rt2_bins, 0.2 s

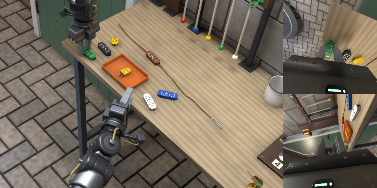R 571 338 118, 27 96 0, 0 0 -100, 34. L 391 637 20, 0 0 -100, 65 76 0, 24. Camera 580 -579 1163, 2 66 -75, 100 5 7

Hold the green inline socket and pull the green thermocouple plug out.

0 128 128 128 128 128 128 177 133 123 147 128 128 121 255
